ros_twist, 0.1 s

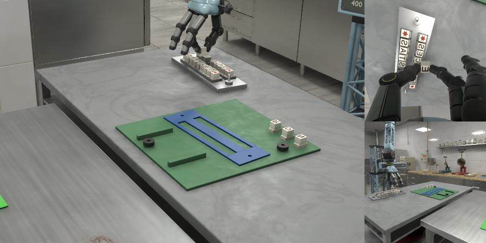R 460 -429 116, 13 -3 -99, 97 -19 13, 17, tips 0 -22 175, 30 95 176, 0 18 178, -30 94 176. Camera 1883 733 702, -68 -60 -42, -66 75 2

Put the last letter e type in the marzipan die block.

twist: {linear: {x: -0.210, y: -0.066, z: -0.023}, angular: {x: -0.01, y: -0.03, z: -0.48}}
gripper: {position: 0.002}
thumb: {thumb_x: 0.000, thumb_y: 0.000, thumb_z: 0.000}
index: {index_x: 0.000, index_y: 0.000, index_z: 0.000}
middle: {middle_x: 0.000, middle_y: 0.000, middle_z: 0.000}
ring: {ring_x: 0.000, ring_y: 0.000, ring_z: 0.000}
